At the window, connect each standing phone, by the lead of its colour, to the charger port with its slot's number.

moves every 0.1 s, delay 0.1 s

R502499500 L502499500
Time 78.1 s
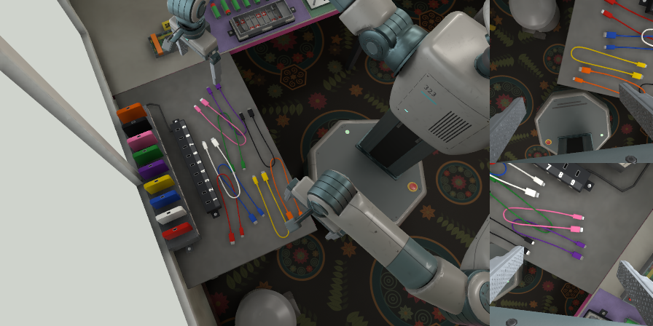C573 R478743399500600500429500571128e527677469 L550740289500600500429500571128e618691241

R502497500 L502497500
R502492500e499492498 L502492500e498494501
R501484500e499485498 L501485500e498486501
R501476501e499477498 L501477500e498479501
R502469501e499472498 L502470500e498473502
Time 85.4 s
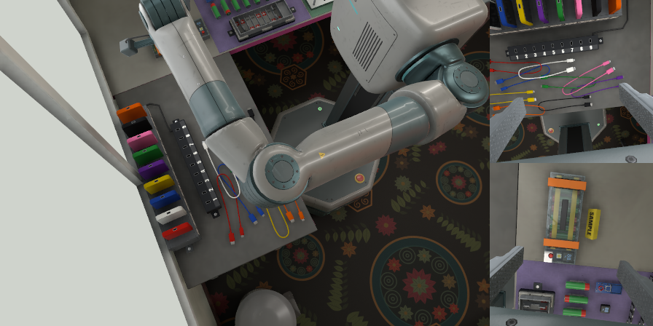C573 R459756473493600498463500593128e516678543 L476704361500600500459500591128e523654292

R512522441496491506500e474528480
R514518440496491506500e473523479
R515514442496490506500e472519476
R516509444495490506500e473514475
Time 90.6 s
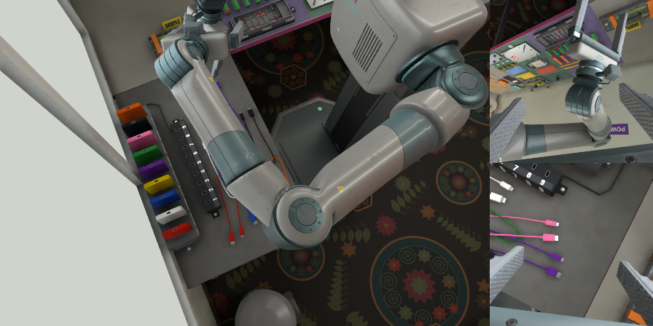C573 R475765417475594477432500573128e486691517 L492686396515557581404527499128e533660274

L491457510524467456500
L485456503524467453500
L479458497525468450500e516511481
L474460490526469448500
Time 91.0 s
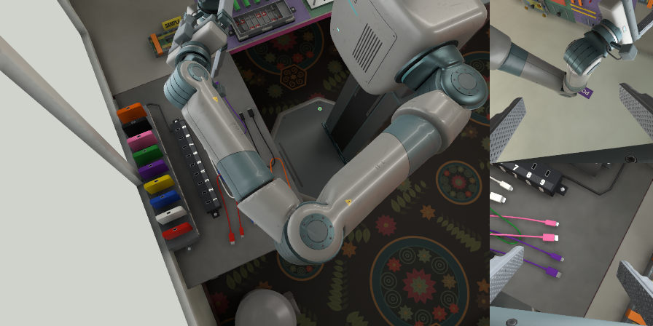C573 R475765417475594477432500573128e486691517 L488674398505531595430569480128e537662269

L468465483527469446500
L464470476528470444500
L460478468530471443500
L458486461531472442500
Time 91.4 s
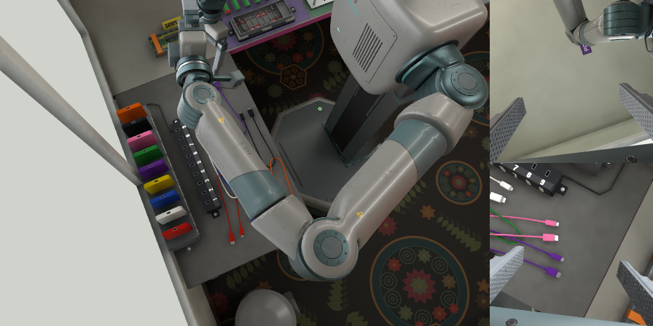C573 R475765417475594477432500573128e486691517 L475662392478504597502600496128e545665261

L456496454532472441500
L457505448533473441500
L459517443535472442500
L464527440536472443500e521513484
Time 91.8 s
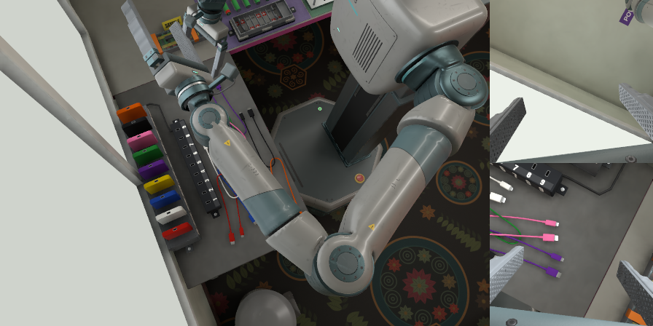C573 R475765417475594477432500573128e486691517 L459663376447496585559571540128e552668255

L469537437536471444500
L476546435536471446500
L484554434536470447500e522506486
L494562435536469449500e522506487
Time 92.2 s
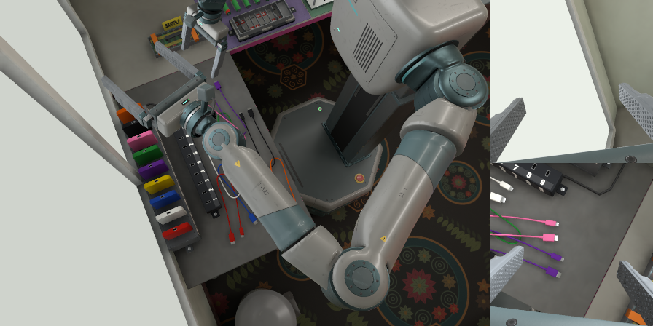C573 R475765417475594477432500573128e486691517 L449677355423509563563503577128e559672249

Re499500499 L503567436535468451500e522505487
L513570439534467453500e521505489
Re499497498 L522571442532466455500e521504489
L532573445530465457500e520505489
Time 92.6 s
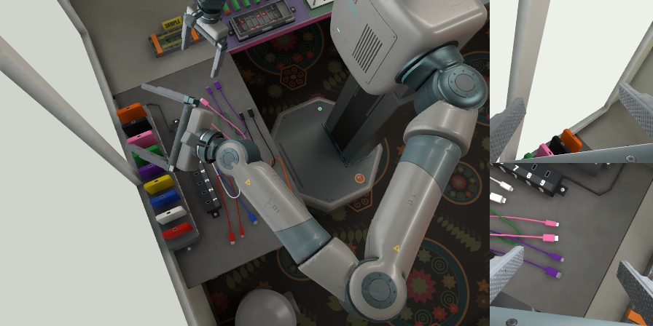C573 R475765417475594477432500573128e486691517 L451700334416536540516446582128e567674245

L540571450527465459500e519504490
L548569454525465461500e519502491
L554565458522465463500
R501499500 L559559462519465465500
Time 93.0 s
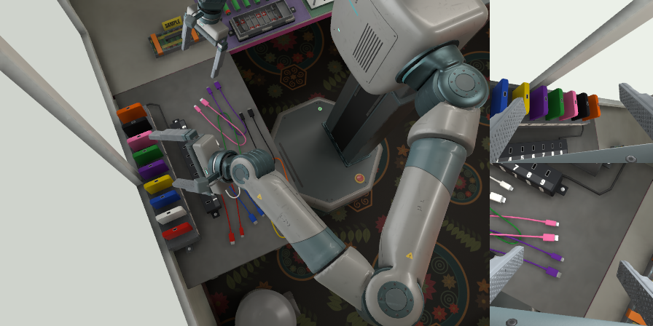C573 R475765417475594477432500573128e486691517 L465724317426564522457430557128e574675241

L563554467516466466500
L565548471514467468500e514501495
L565542475511469470500
L565536478509471473500
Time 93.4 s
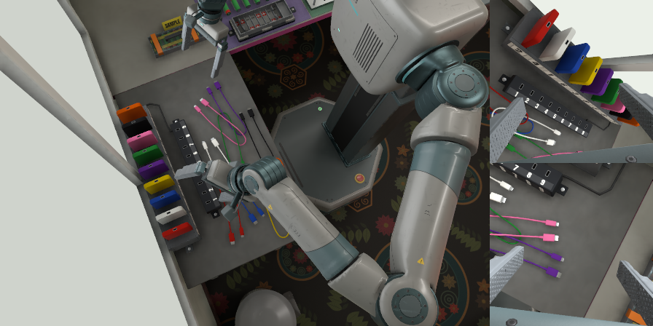C573 R475765417475594477432500573128e486691517 L486741306449585511418448521128e580677239

L563530481507473475500
L561525484505475477500
L558521486504477478500
L554517489502479480500
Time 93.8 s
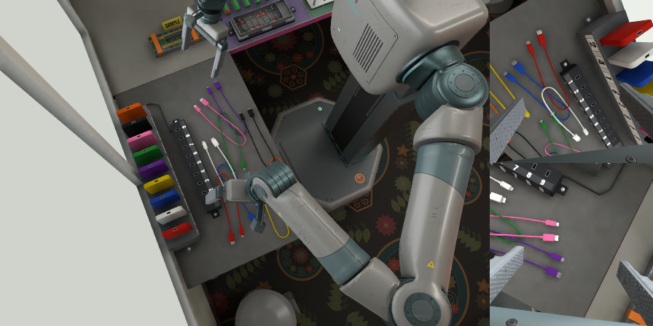C573 R475765417475594477432500573128e486691517 L506750300472596505404472491128e585678237

L549513491501481482500
L544509492500484484500
L539507493500486486500
L533505494500488489500
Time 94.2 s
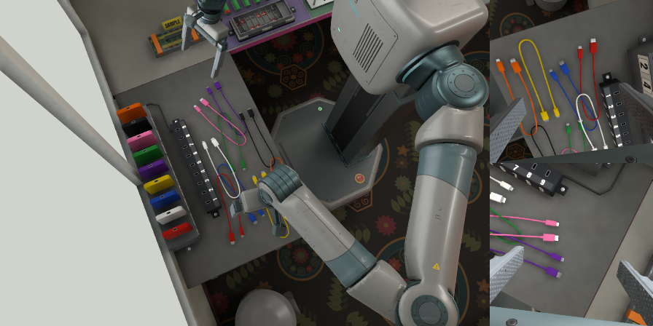C573 R475765417475594477432500573128e486691517 L521754297490599501405491471128e588678236

L528503496500491491500
L521501497499493493500
L515500498499495495500
L508500499
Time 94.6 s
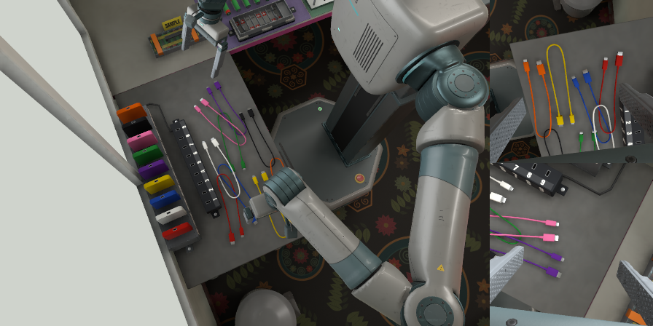C573 R475765417475594477432500573128e486691517 L529755295499600500407499462128e590678236

hold
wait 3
L501499501
L502499501
hold
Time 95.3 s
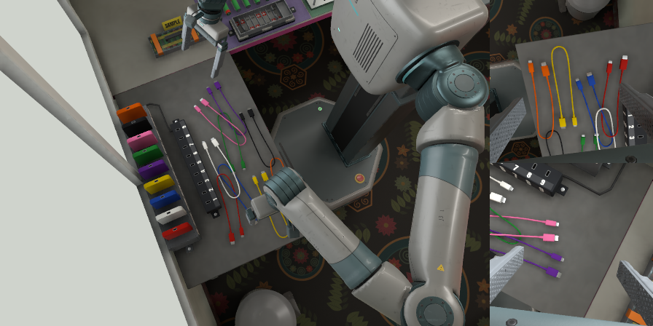C573 R475765417475594477432500573128e486691517 L530756295500600500408500461128e590678236

hold
hold
R501499500500500500460 L500505512500500500484
R501499500500500500460 L498511523500500500460
R501499500500500500460 L497514528500500500460
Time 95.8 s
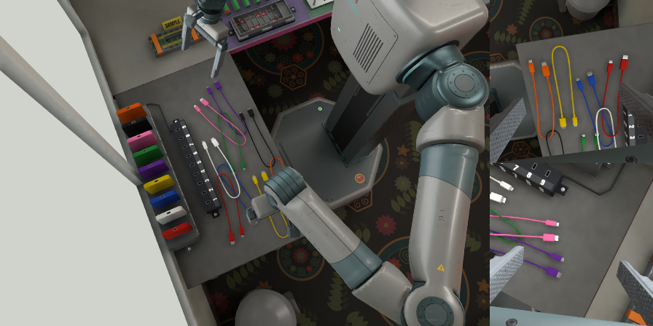C573 R475765417475594477432500573114e486691517 L530756297500600500408500461110e587679236

R500500501500500500460 L497512525
R501499501500500500460 L498510522
R501499500500500501471 L499509520e482518508
R502499500 L499510520e486536509
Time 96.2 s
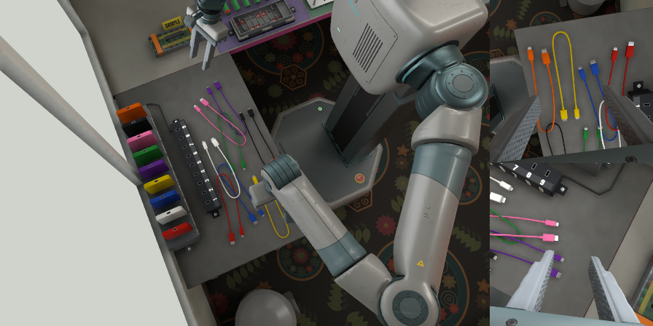C573 R475765417476594477432500573048e486691517 L529760304500600500408500461086e581682238

L498510520500501500474e491560512
L498511521e493578519
L498512524e493587527
R501499500 L498514526500499500500e492585534
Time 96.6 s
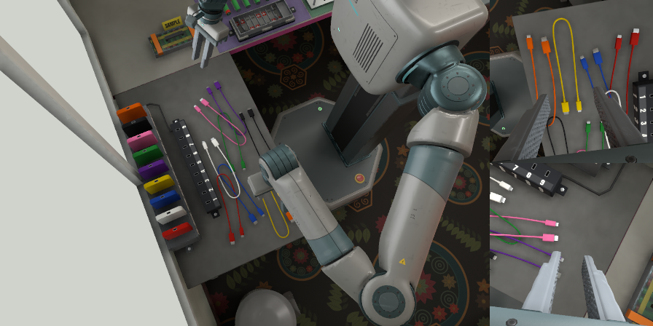C573 R475765417475594477432500573030e486691517 L528764312500600500408500462060e577705245

L498515527e491576537
L497518531500499500475e489571543
L495524541e485571552
L494534546500500500491e486565554
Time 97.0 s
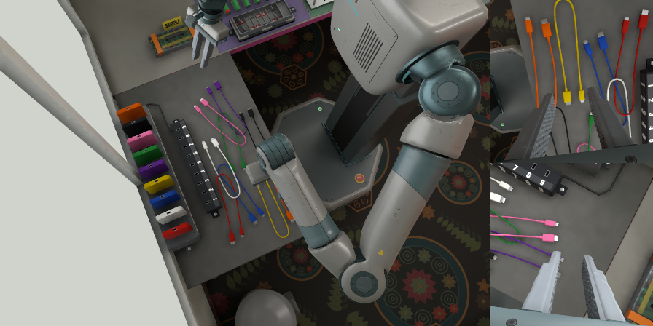C573 R475765417475594477432500573030e486691517 L527770322500600500408500461035e574730258

L495545541e495552545
L497550529e505536529
L500547516e511523515
L501536506
